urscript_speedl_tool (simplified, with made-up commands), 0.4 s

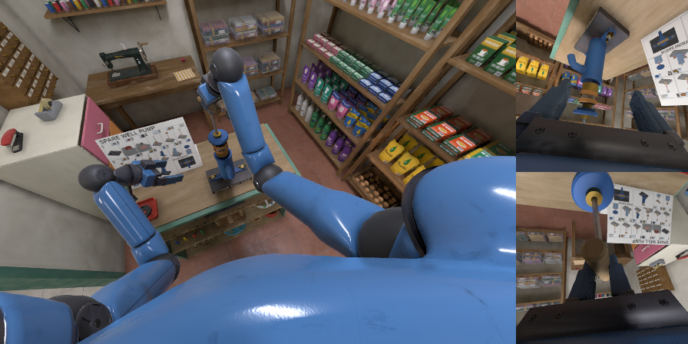R -173 385 523, -45 77 45, -70 0 -71, 25. L -337 564 356, 44 71 55, -78 0 62, 94. Base. Camera 901, 0 85 53, 100 0 0

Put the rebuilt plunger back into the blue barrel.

right: speedl(in_tool([0.000, 0.003, -0.004, 0.00, 0.00, 0.00]), a=5)
right: rq_move(215)
left: speedl(in_tool([0.000, -0.005, -0.004, 0.00, 0.00, 0.00]), a=5)
left: rq_move(0)
set_base([0.000, 0.000, 0.000])
